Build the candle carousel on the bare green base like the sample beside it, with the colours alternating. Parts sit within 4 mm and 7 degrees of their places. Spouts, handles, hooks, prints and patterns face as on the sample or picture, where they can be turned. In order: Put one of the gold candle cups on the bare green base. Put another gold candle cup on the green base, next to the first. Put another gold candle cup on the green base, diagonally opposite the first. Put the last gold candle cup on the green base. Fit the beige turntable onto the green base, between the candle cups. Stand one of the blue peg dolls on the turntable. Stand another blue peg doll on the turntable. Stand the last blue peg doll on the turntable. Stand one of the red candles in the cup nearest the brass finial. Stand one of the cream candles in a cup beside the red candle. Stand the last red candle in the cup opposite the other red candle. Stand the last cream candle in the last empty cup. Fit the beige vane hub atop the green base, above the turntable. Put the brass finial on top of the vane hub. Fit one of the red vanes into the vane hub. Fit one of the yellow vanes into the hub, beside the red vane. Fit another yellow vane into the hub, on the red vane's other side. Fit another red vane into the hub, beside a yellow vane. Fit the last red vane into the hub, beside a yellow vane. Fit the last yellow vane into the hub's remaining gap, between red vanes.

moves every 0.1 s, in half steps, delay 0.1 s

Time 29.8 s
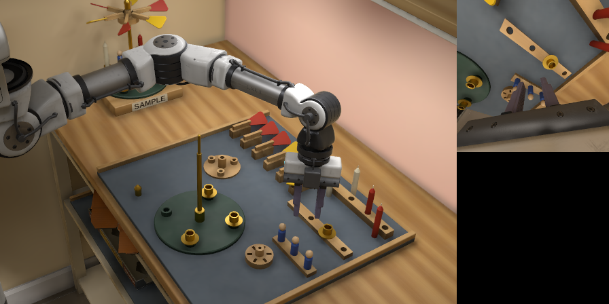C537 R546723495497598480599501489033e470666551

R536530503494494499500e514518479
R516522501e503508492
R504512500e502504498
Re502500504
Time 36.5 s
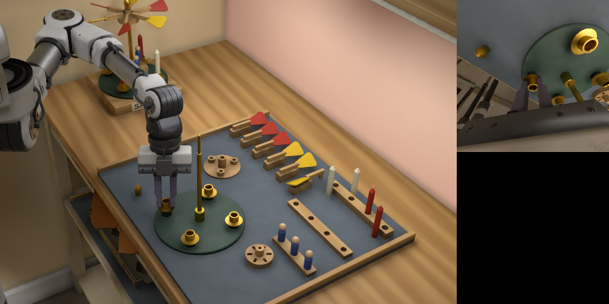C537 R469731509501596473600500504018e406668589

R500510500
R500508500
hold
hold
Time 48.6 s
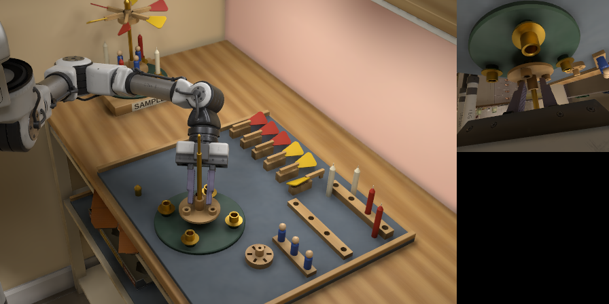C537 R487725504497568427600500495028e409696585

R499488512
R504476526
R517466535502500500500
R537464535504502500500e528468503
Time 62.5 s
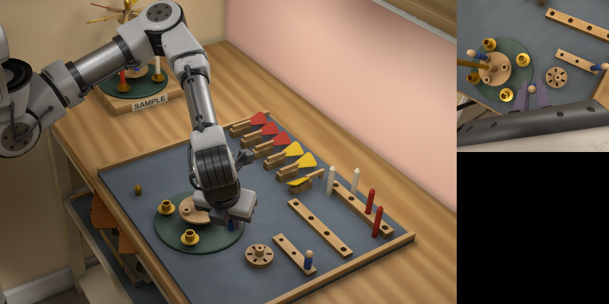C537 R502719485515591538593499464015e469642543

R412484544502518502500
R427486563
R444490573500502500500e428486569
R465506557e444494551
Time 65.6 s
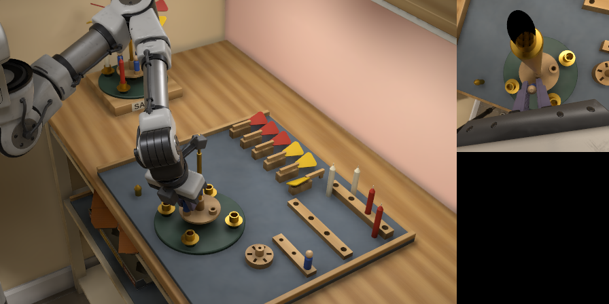C537 R481724502519591537589500454020e452643564

R500496500
R497484494
R493470489
R490462483e499474490
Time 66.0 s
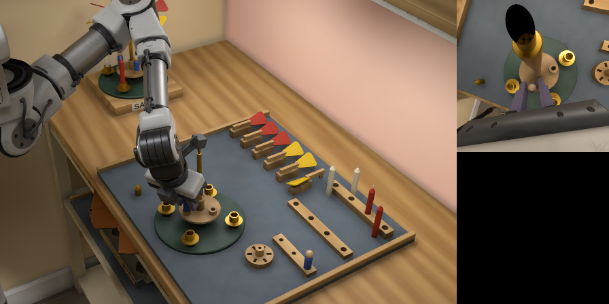C537 R481723502519591537589500454022e452643564

R494460480498500500500
R514462473490502505500
R537468467483502510500
R563486464475502514500
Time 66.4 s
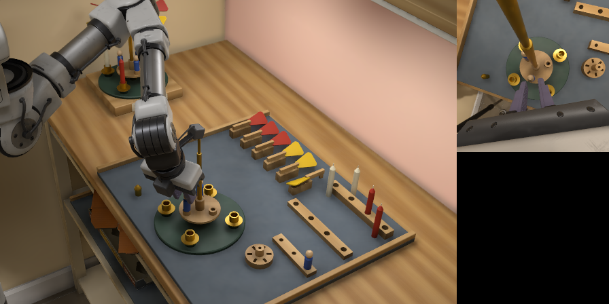C537 R481715497518592534588500453022e452639562

R579502463469504517503
R585510462466504519500e524554500
R587510462466504519500
R587510464465504517500
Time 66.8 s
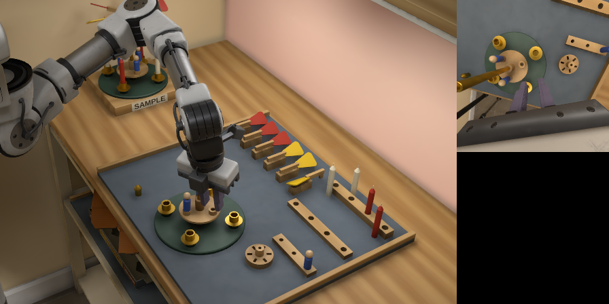C537 R497714489506599513587501451022e456649563

R585510464467504517500
R585508464468504519500
R585508464468504519500e541550460
R585508464468504519500e542546452
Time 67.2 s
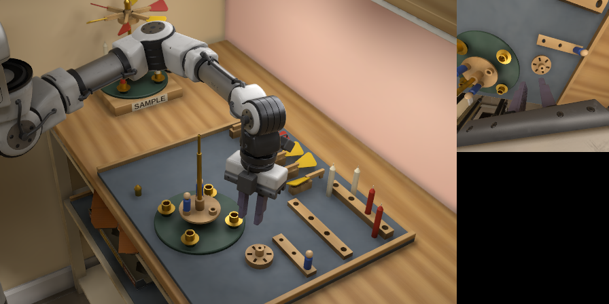C537 R516715482492599488586501448025e464662558

R583506464468504519500e545548442
R583504464468502519503e548542429
R577508467469502517500e542536426
R554518477479502510500
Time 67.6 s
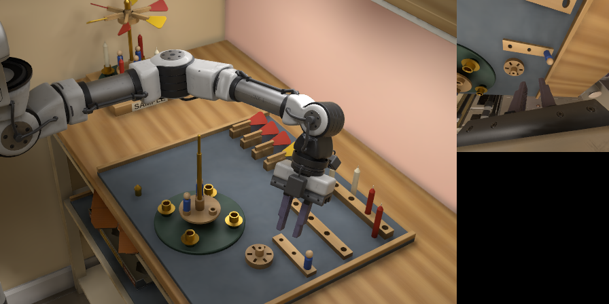C537 R534717474476590465584501446025e474672545

R527528488490502505500
R510522495
R502510498
R500504500
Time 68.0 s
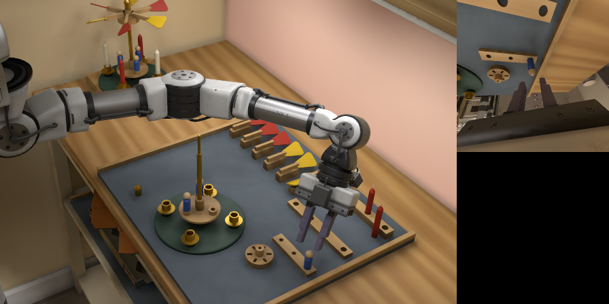C537 R542721471471585456583500445028e479677536

hold
hold
hold
hold
R502516498
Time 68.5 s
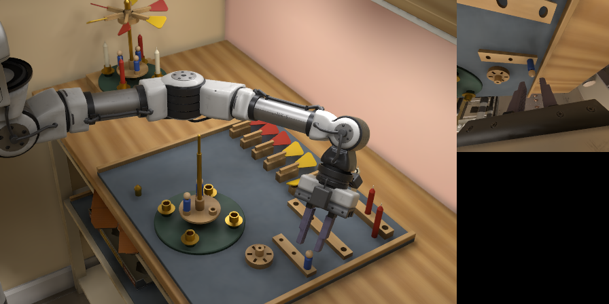C537 R542722471471585456583500445028e478677536

R504534498
R502546498
R500548498
R500540500
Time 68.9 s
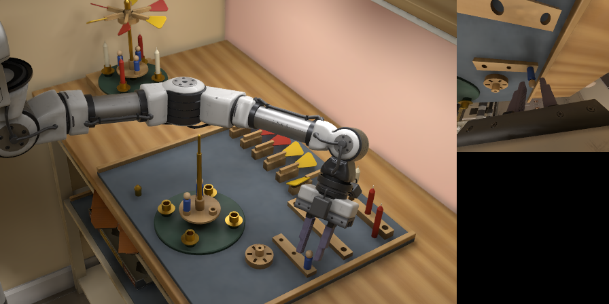C537 R542729470471585456583500445028e479680535

R500528500
R500514500
hold
hold
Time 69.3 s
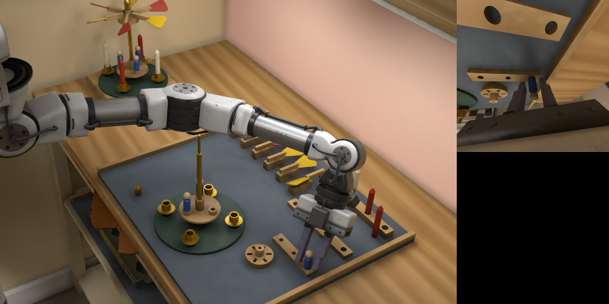C537 R542734470471585456583500445028e478684534

R500500500500498502472
hold
R500500500500500500500
hold
hold
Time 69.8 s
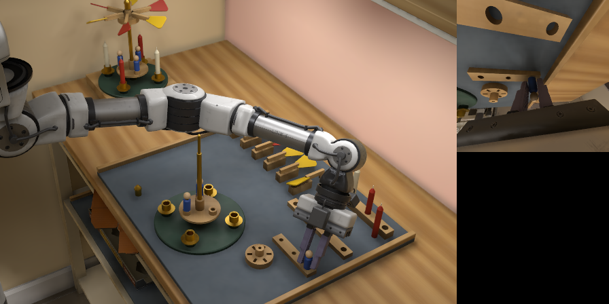C537 R542734470471585456584501445016e478684534

hold
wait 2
R500480500e502486502
R494462503500504500500e499474508
R471452517500520500500
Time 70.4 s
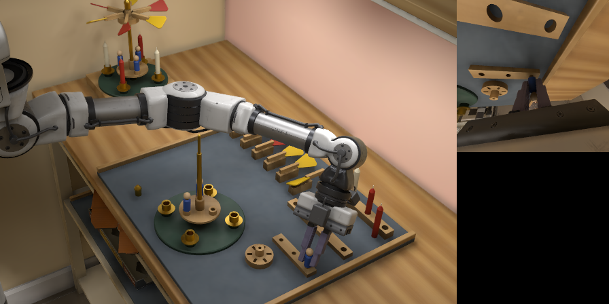C537 R542732470471585456584500445015e478683535

R445452533500538500500
R426462547500550500500
R414474554500560502500e480484540
R409478558500564502500e478458544
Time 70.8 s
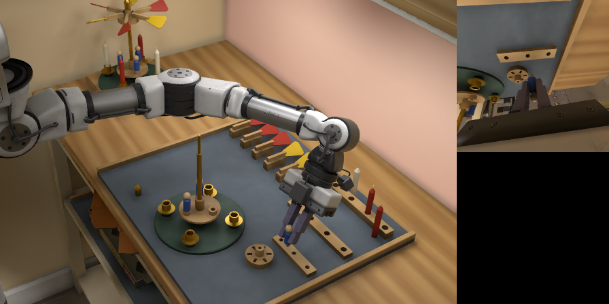C537 R530723478460585466564500423015e476678541

R409480560500566502500
R409480560500566502500e470418541
R411480560500566500500e467388535
R413480562500564500500e462396529
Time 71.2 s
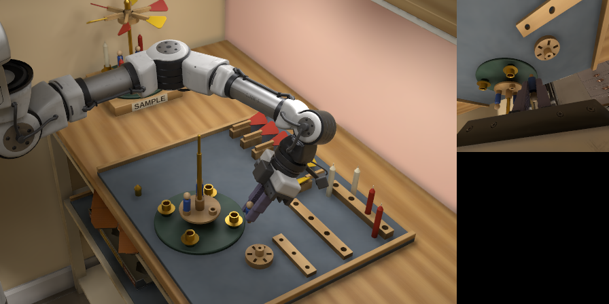C537 R510718491448585490520500402015e470667550

R419486558500560502500e462436529
R440502544500544502500e474472522
R464518525500526502500
R485518511500512502500
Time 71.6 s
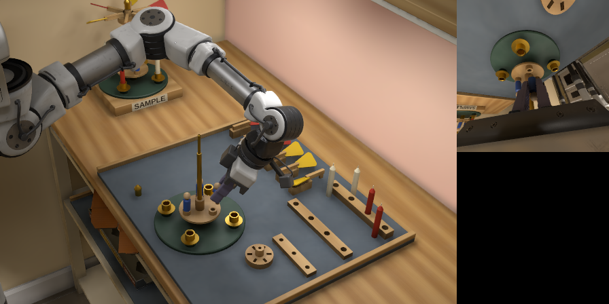C537 R495717501448585509482500402015e462652557

R496512502
hold
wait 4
R500502500
R498506502500502498500
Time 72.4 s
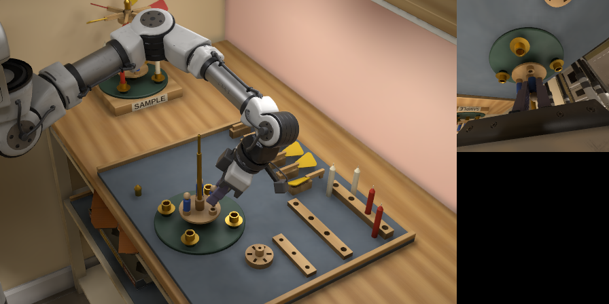C537 R494719502447584511479500402015e462653558

R498510502
R498512500
R498512500
R500512500
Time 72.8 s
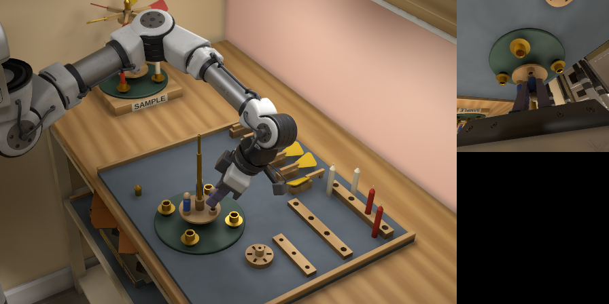C537 R493721502448585512478500402015e462654558

R500512500
R500510500
R500512500
R500516500
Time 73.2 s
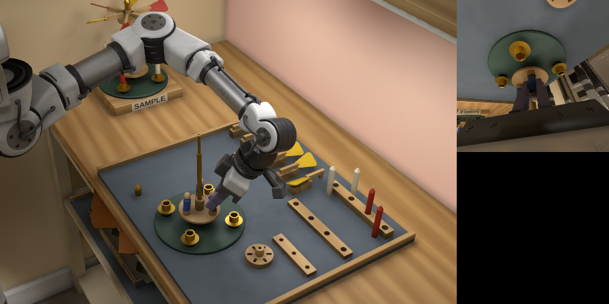C537 R493723502448585512478500402015e462655558

R500514500
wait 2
R500504500
R500500500500500500510
R500500500500500500507
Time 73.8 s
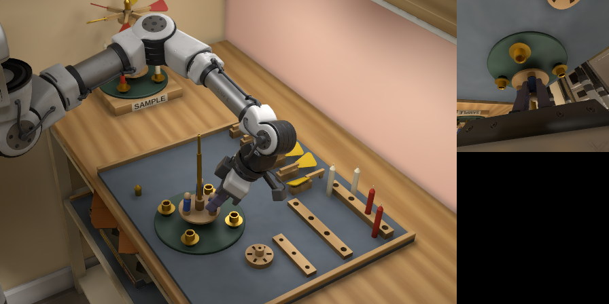C537 R493724502448585512478500402015e463656558

hold
hold
R502498500
R510486497
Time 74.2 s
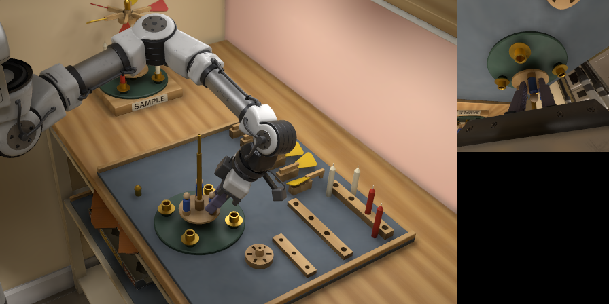C537 R493724502448585512478500402022e462656558

R518472494e507482487
R522462494e506464481
R528460493500500498500e506452475
R548460494499498492500e510462473
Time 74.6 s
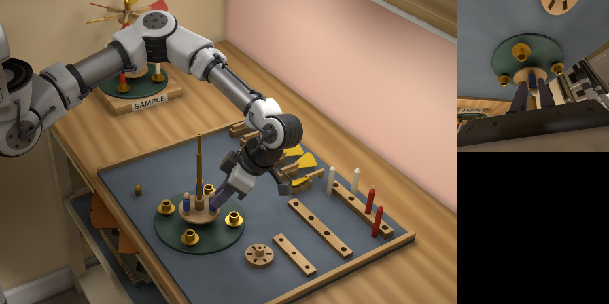C537 R496719501448585512478500402022e464652556

R570462492497498486500e514478473
R590476494494496478500e516492474
R604490493493494470503e518502476
R612496494495494468500e520502472
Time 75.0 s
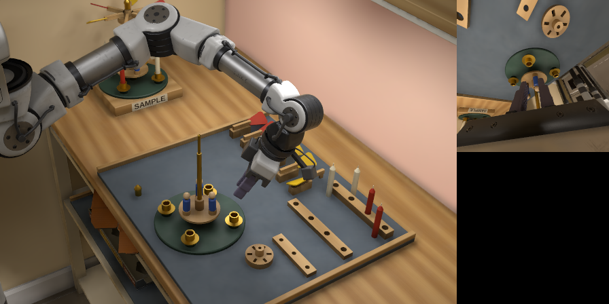C537 R511712500456590509480500402022e466647550

R612498494495494466500e522506472
R612498496495494466500e520508472
R612496496495494466500e521508470
R614496496495492466500e521506466
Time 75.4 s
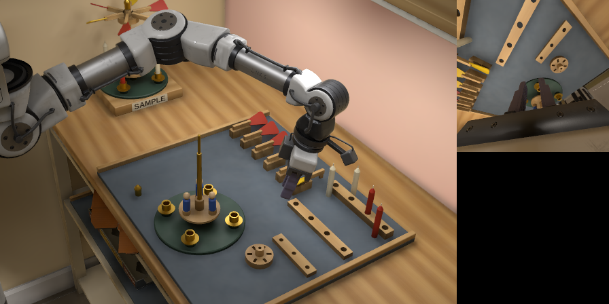C537 R538711499481598503485500401025e472648542

R614496494497492466500
R614496496497494466500
R614494496497494466500
R612494496497494466500
